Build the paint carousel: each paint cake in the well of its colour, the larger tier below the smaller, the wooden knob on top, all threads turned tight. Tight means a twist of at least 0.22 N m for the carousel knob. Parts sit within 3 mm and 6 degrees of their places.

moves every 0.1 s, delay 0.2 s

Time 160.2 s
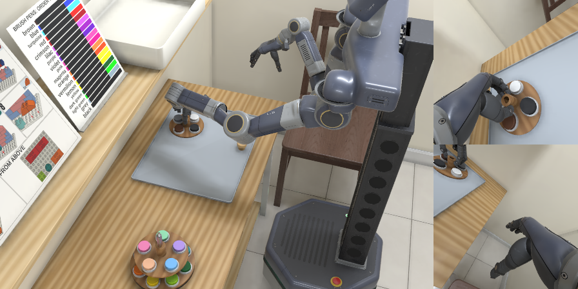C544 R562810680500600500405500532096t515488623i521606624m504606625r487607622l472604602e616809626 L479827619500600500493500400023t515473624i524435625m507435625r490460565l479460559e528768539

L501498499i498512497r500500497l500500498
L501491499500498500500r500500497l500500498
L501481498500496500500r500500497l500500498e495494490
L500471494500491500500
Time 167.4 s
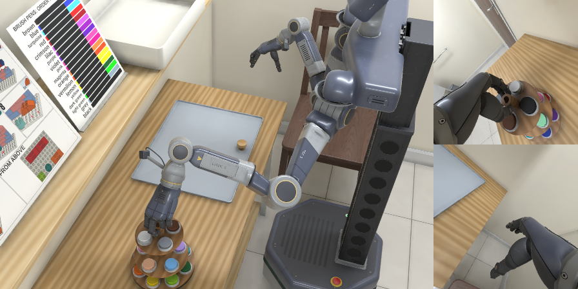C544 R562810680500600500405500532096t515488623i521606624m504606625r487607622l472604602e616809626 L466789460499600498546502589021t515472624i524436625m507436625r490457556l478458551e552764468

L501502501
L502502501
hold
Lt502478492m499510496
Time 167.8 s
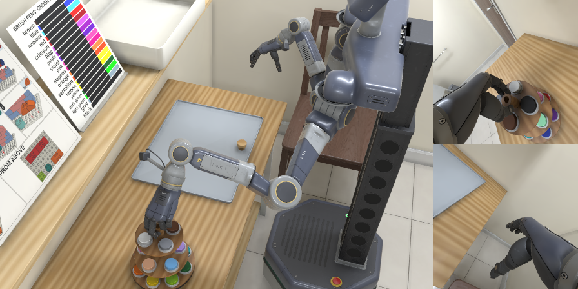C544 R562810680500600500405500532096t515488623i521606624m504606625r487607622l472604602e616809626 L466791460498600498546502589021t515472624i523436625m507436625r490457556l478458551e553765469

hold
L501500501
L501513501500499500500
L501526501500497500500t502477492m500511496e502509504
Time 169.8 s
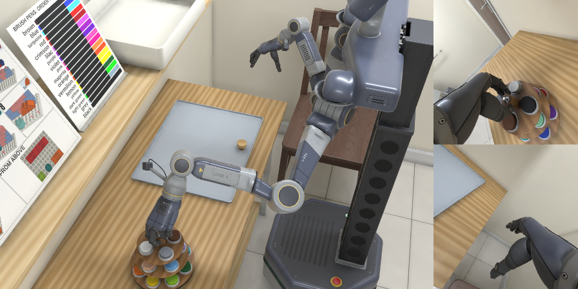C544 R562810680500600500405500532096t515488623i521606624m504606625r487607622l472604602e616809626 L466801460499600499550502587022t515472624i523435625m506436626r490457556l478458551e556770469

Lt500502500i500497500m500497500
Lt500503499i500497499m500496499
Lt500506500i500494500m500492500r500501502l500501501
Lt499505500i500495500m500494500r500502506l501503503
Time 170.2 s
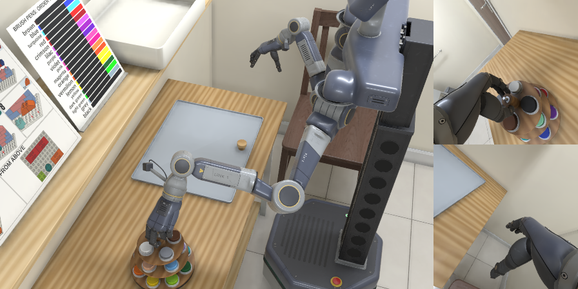C544 R562810680500600500405500532096t515488623i521606624m504606625r487607622l472604602e616809625 L466801460499600499550502587028t516475624i523432625m506433626r490457556l478458551e556770469

Lr500501504l501502505
hold
L501499501r500501505l500500502
Lr500501505l500500502
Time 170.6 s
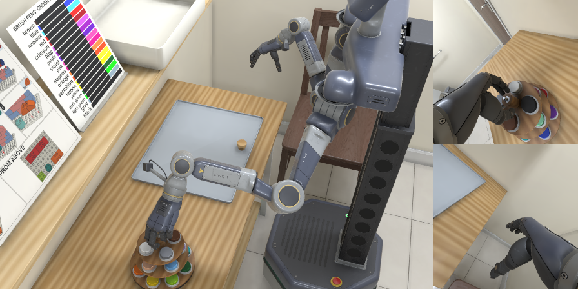C544 R562810680500600500405500532096t515488623i521606624m504606625r487607622l472604602e616809625 L466801460499600499550502587038t515480624i523427626m506427626r490459560l479461555e556770469

hold
Lr500500502l501500502
hold
L501495501500501500500t500507500i500493500m501493500l501500502
L501487501501501499500
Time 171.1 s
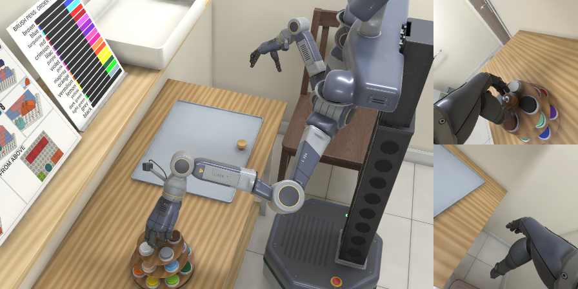C544 R562810680500600500405500532096t515488623i521606624m504606625r487607622l472604602e616809626 L466802460499600499550502587038t515480624i523427626m506427626r490460566l479461558e556770469

L504476506501504499500l500500501
L508467515501509499500t500502500e501488492
L515470527500513500500e506493492
L521484539500514500500e510505496
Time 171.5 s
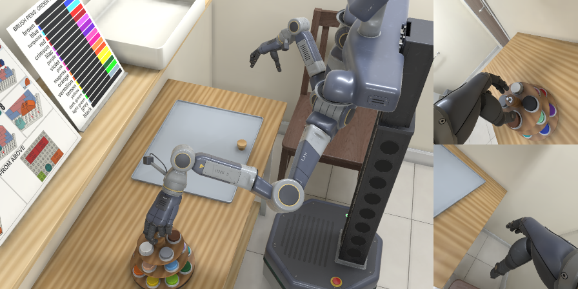C544 R562810680500600500405500532096t515488623i521606624m504606625r487607622l472604602e616809626 L467792463500600500556500583052t515487624i523420625m507420626r490460566l479461559e555766467

L524498545500514500500e511513500
L524507547500514499500e511516503
L524511547501514499500e511517505
L524513547501514500500e511517505
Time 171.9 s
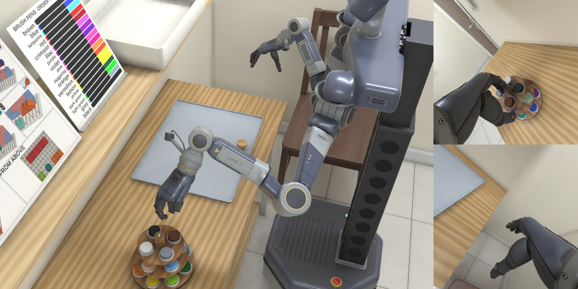C544 R562810680500600500405500532096t515488623i521606624m504606625r487607622l472604602e616809626 L476789479499600499571501571052t515487624i523420625m507420626r490460566l479461559e559769466

L525513546500514500500e510516506
L524512546500515499500e507514507
L524512546501515499500e506513508
L524512546501514500500e504513508
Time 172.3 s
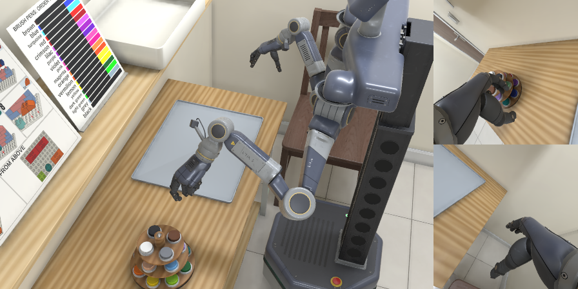C544 R562809680500600500405500532096t515488623i521606624m504606625r487607622l472604602e616809626 L488795502500600499586500551052t515487624i523420625m507420626r490460566l479461559e565778469

L524512545500514500500e502512508
L524513545500514500500e500510509
L524513546501514500500e499509510
L523512545501514500500
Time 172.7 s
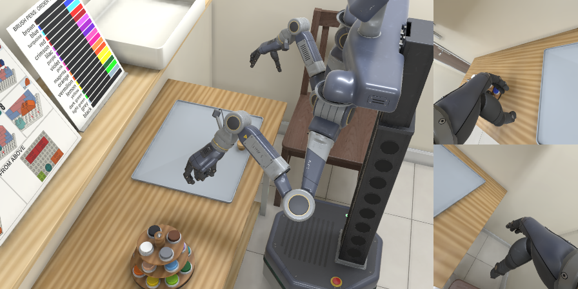C544 R562810680500600500405500532096t515488623i521606624m504606625r487607622l472604602e616809626 L497800519500600499594500534052t515487624i523420625m507420626r490460566l479461559e566782472

L523512545500514499500
L524512546500514499500
L524512546500514500500e490506513
L524512545500514500500e488504514
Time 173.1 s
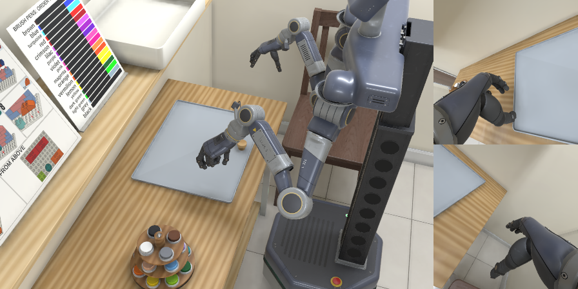C544 R562810680500600500405500532096t515488623i521606624m504606625r487607622l472604602e616809626 L508806539500600499599500513052t515487624i523420625m507420626r490460566l479461559e565786477

L524512545501511500500e486507520
L524512545501506500500e483511529
L523513545500503500500e483512536
L523514545e485512540
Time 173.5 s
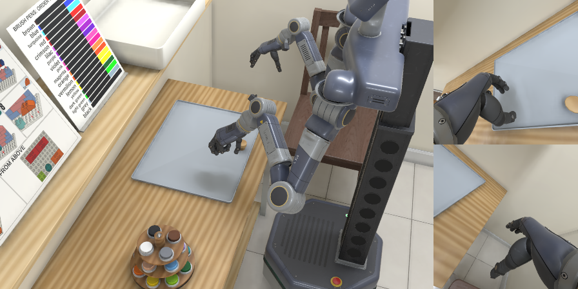C544 R562810680500600500405500532096t515488623i521606624m504606625r487607622l472604602e616809626 L520813562500600500600500494052t515487624i523420625m507420626r490460566l479461559e558791488

L523515544e489511541
L523516542e492510539
L518517533e497507530
L511516520e501505517
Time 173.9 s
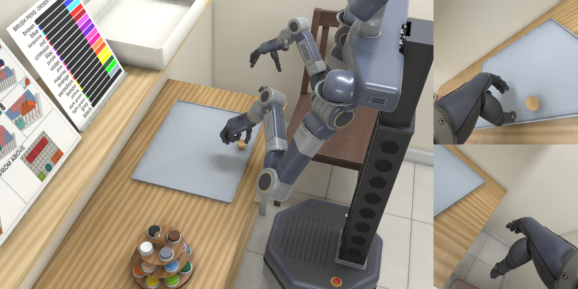C544 R562810680500600500405500532096t515488623i521606624m504606625r487607622l472604602e616809626 L530819582500600499600500493052t515487624i523420625m507420626r490460566l479461559e553795506

L506511509e502503506
L503507502
L501504500
hold
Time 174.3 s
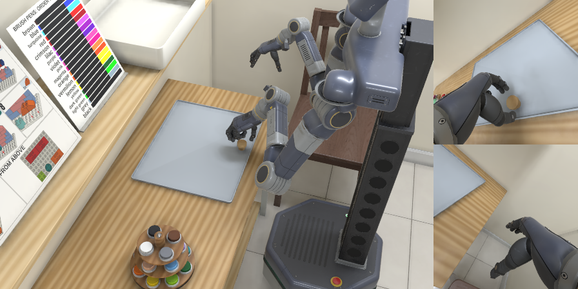C544 R562810680500600500405500532096t515488623i521606624m504606625r487607622l472604602e616809626 L533825587500600499600500493052t515487624i523420625m507420626r490460566l479461559e553797511

hold
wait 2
L500499499
L500499498
hold
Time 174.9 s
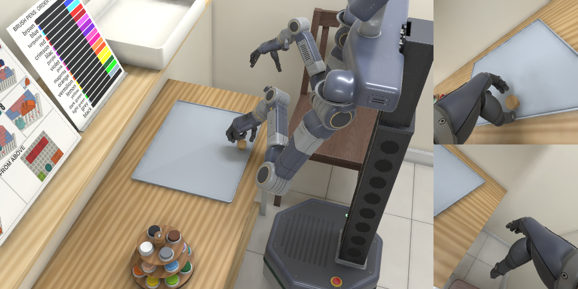C544 R562810680500600500405500532096t515488623i521606624m504606625r487607622l472604602e616809626 L533825587500600500600500493052t515487624i523420625m507420626r490460566l479461559e554797511

L501500498
L501500499
hold
L501501500t500495500i500504500m500505500
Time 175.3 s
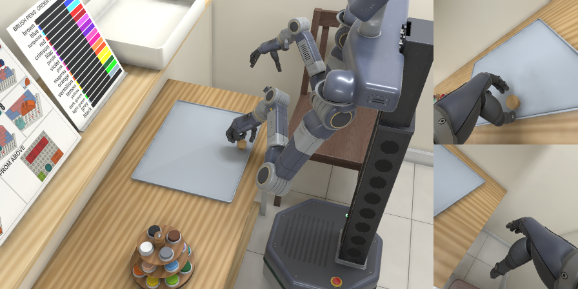C544 R562810680500600500405500532096t515488623i521606624m504606625r487607622l472604602e616809626 L533825587500600500600500493052t515487624i523420625m507420626r490460566l479461559e554797510

L501508500t500487500i500512500m500513500
L501515500i500512500m500513500
L501513500t500490500i500507500m500506500
L501508500t500501500
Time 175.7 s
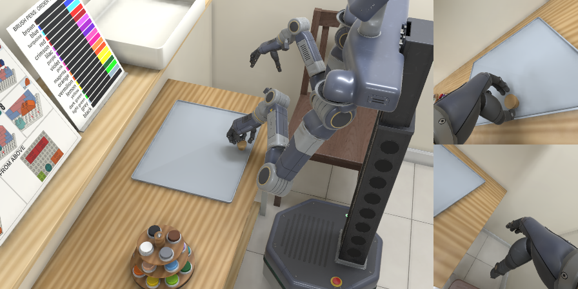C544 R562810680500600500405500532096t515488623i521606624m504606625r487607622l472604602e616809626 L533828587500600500600500493036t515479624i523428626m507428626r490460566l479461559e555798510

Lt501496499i500502499m499504498r500500499
L501502499t502491498i500505499m499507498r500500497l500499498
Lt502486497i499506499m499508498l501500497
L501499499t501487497m500507498r500500497l501499497
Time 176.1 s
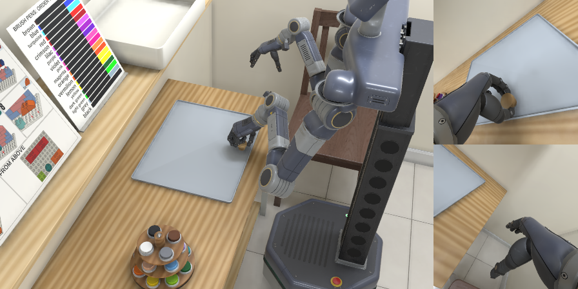C544 R562810680500600500405500532096t515488623i521606624m504606625r487607622l472604602e616809626 L533831587500600500600500493032t515478625i524431625m506431626r490460566l479461559e556798509

L501492499500499500500t501486497i499507499m500508498r500500497l501499498
L500483497500497500500r500500497l501500498
L497473492500491500500t500487497r500500497l500500498e492497508
L494466486500486500500e490496511
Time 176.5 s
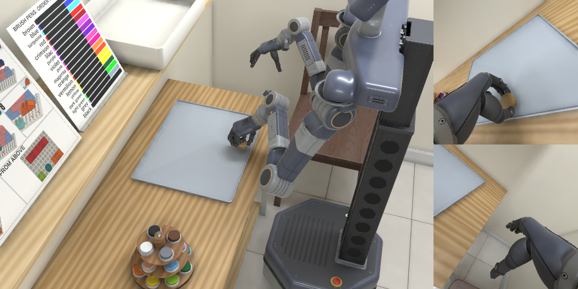C544 R562810680500600500405500532096t515488623i521606624m504606625r487607622l472604602e616809626 L533829587500600500600500494031t515477624i523431626m506431626r490460562l479460556e556798509

L492472483500487500500r500499497l500500498e494497506
L492482483500490500500e503503502
L492485484501491501500r500499498l500499498e530519510
L491487480501490501500e554530522
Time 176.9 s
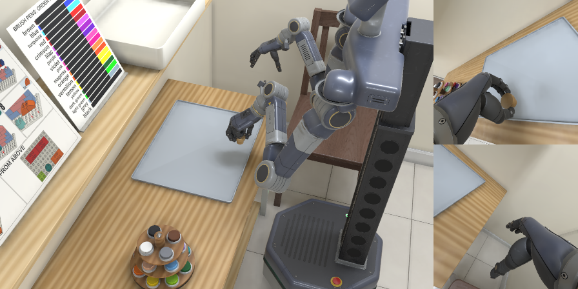C544 R562810680500600500405500532096t515488623i521606624m504606625r487607622l472604602e616809626 L530816580500600500599500514031t515477624i524432626m506432626r490460558l479460553e554798513

L488489469499486500500e554525523
L484491461499483500500i499506498r500499499l500499499e540514520
L481493458499482500500e527507514
L480494457499481501500e515504511
